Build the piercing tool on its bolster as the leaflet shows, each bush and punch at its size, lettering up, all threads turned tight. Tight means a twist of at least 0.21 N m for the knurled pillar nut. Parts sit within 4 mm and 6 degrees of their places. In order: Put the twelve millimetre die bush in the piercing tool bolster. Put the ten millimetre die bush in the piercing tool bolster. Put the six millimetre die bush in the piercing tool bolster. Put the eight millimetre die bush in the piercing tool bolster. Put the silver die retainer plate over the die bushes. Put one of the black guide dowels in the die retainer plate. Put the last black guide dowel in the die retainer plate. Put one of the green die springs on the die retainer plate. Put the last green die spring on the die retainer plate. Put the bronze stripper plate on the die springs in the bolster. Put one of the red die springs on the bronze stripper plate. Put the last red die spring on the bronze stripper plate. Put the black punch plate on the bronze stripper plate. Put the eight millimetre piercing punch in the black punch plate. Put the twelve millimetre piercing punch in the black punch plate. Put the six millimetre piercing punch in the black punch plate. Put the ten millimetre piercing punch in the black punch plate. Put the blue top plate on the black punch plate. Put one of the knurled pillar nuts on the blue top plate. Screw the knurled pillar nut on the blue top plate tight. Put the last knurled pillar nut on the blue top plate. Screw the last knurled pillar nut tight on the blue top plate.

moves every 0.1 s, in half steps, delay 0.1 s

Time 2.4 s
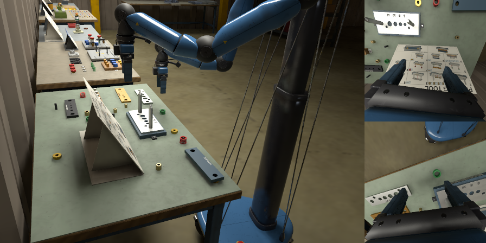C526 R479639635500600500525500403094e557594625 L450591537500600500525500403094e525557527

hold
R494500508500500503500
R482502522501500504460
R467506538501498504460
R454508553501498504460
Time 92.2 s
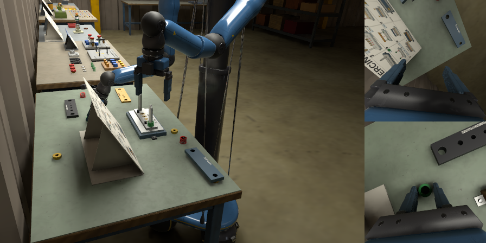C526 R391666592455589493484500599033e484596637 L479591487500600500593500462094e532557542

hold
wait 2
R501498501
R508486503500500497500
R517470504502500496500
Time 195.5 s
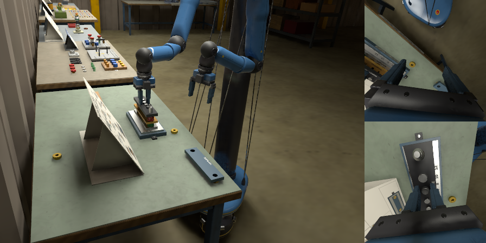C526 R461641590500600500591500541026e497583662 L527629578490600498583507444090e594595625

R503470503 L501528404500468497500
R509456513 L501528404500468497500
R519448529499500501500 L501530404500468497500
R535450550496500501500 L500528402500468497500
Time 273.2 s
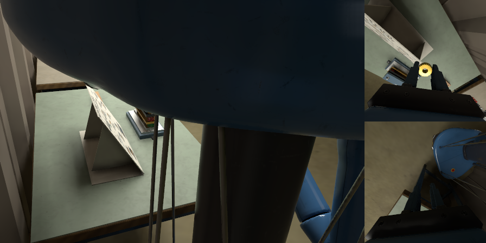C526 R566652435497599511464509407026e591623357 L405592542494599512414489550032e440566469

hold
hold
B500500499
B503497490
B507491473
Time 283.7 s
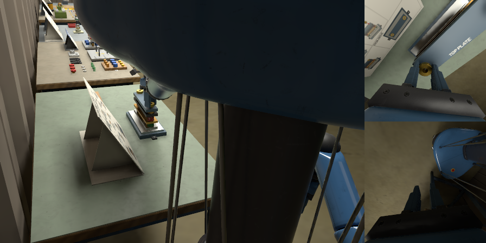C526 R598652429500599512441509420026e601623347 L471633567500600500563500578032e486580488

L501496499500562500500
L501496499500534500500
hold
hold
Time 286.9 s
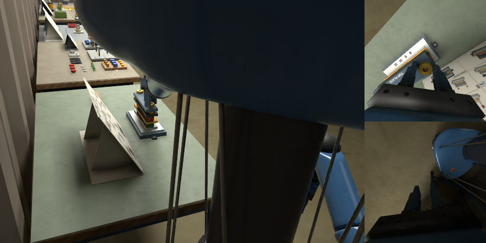C526 R598652429500599512441509420026e601623347 L471633567500600499466499406042e486579489

L500500500501392499500
L499498499501392499500
L499498499500392500500
L500500500500394500500
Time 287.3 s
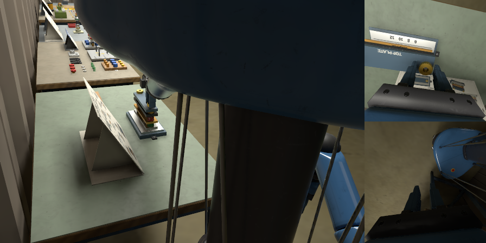C526 R598652429500599512441509420026e601623347 L471633566500600500546500411042e486580488

L500500500500402500500
L501502499500428500500
L501502499500454500500
L500502500500478500500
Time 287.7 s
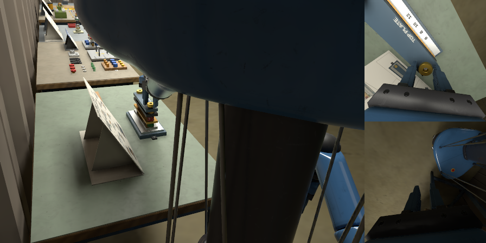C526 R598652429500599512441509420026e601623347 L471633566500600500590500457042e486580488

hold
hold
L500498500500500500460
L501498499500500500460
L501500499500500500460
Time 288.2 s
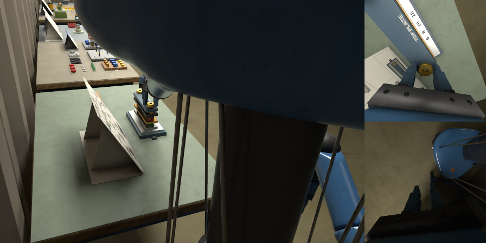C526 R598652429500599512441509420026e601623347 L471633567500600500593500462042e486580488

hold
hold
L499498501500500500490
L499498501500504500490
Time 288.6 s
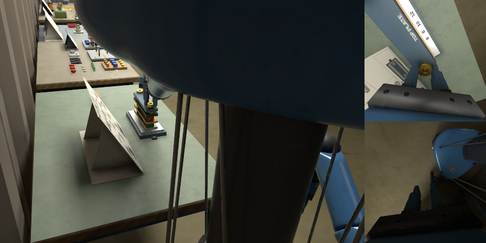C526 R598652429500599512441509420026e601623347 L471634566500600500593500462032e486580488

L499498501501528501490
L499498501500556500500
L500498500500582500500
L499498501500600500500
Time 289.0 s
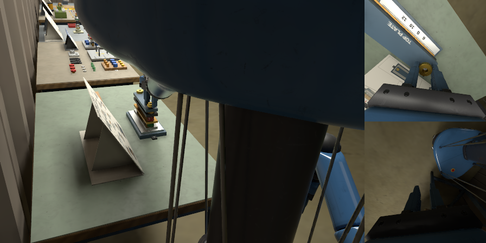C526 R598652429500599512441509420026e601623347 L471634566500600500577500437032e486580488

L499498501500606500500
L499498501500608500500
L499498501500608500500
L499498501501608499500
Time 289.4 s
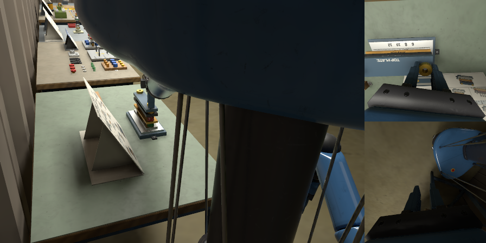C526 R598652429500599512441509420026e601623347 L471634566500600499507500400032e486580488

L499498501500610500500
L499498501500610500500
L499498501500608500500
L499498501500608500500
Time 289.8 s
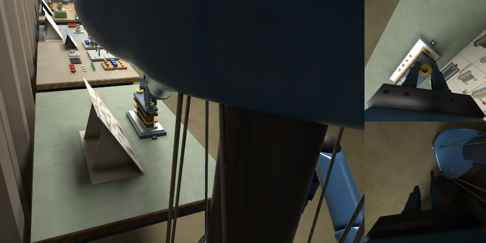C526 R598652429500599512441509420026e601623347 L471634566500600500431500428032e486580488

L499498501500610500500
L499498501500610500500
L499498501500608500500
L499498501500608500500
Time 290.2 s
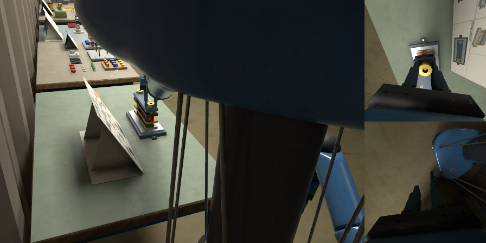C526 R598652429500599512441509420026e601623347 L471634566500600500400500503032e486580488

L499498501500610500500
L499496501500610500500
L499496501500608500500
L499496501500608500500
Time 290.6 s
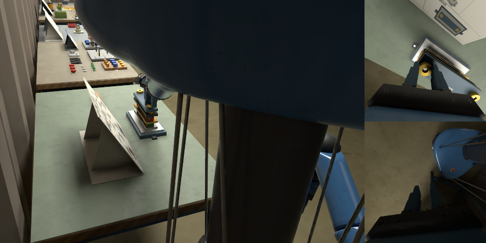C526 R598652429500599512441509420026e601623347 L471634566500600500435500576032e486580488

L499496501500608500500
L499496501500608500500
L500496500500610500500
L500496500500610500500
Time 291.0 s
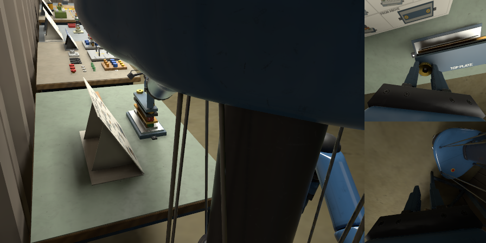C526 R598652429500599512441509420026e601623347 L471634566500600500512500599032e486581488

L500496500500608500500
L500496500500606500500
L500496500499590501500
L500496500499568501500
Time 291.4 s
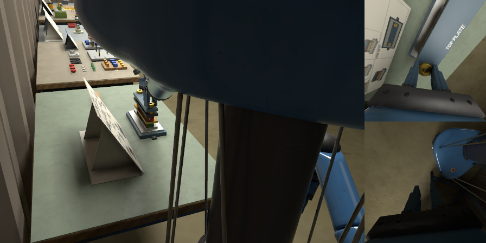C526 R598652429500599512441509420026e601623347 L471634566500600500580500560032e486581488

L500496500500538500500
L500496500500512500500
hold
hold
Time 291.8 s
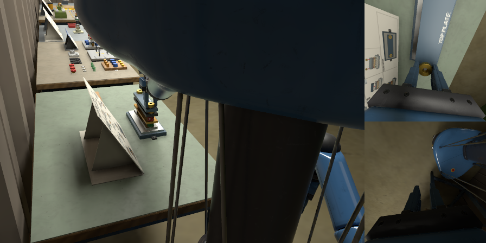C526 R598652429500599512441509420026e601623347 L471634566500600500592500539032e486580488

L500496500500500500510
hold
hold
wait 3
L499502499500478500500
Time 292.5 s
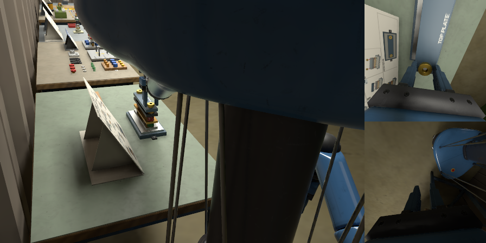C526 R598652429500599512441509420026e601623347 L471633567500600500592500539042e486580488

L499500499500436500500
L500500500500406500500
L501500499500396500500
L501500499500392500500
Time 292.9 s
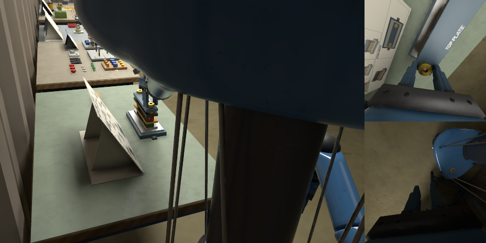C526 R598652429500599512441509420026e601623347 L471633567500600500568500573042e486580488

L500500500500392500500
L500498500500392500500
L500498500500392500500
L500500500500392500500
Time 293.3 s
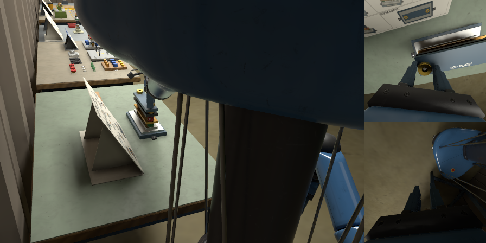C526 R598652429500599512441509420026e601623347 L471633567500600500492500600042e486580488

L500500500500390500500
L499500499500390500500
L499498499500392500500
L501498499500392500500
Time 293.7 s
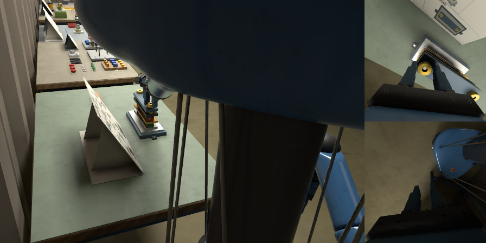C526 R598652429500599512441509420026e601623347 L471633567500600500421500561042e486580488

L501500499500392500500
L500500500500392500500
L500500500500392500500
L500498500500392500500
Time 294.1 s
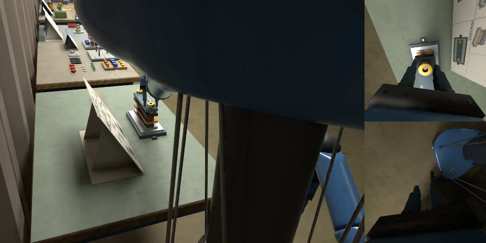C526 R598652429500599512441509420026e601623347 L471634566500600500402500482042e486580488

L500500500500392500500
L500498500500392500500
L500498500501390501500
L500498500501390501500
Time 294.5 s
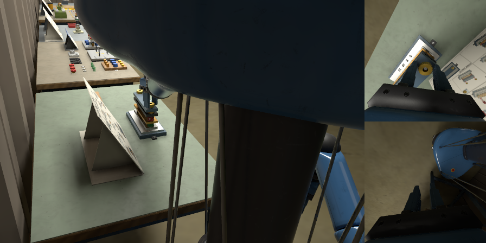C526 R598652429500599512441509420026e601623347 L471633567500600499447499415042e486579489

L500500500501392499500
L499500499501392499500
L499500499500392500500
L500500500500392500500
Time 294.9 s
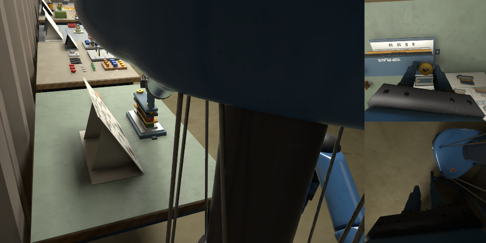C526 R598652429500599512441509420026e601623347 L471633567500600500527500404042e486580488

L500500500500396500500
L501500499500414500500
L501500499500442500500
L500502500500468500500
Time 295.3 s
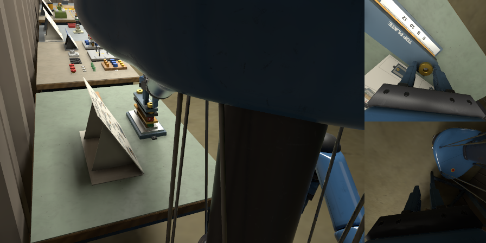C526 R598652429500599512441509420026e601623347 L471634566500600500586500449042e486580488

L500502500500486500500
hold
hold
L500498500500500500460
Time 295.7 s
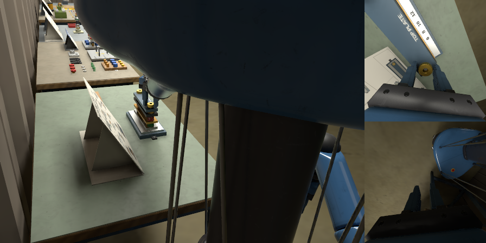C526 R598652429500599512441509420026e601623347 L471634567500600500593500463042e486580488

L500498500500500500460
L500500500500502500460
hold
L499500499501500501490
L499500499501500501490
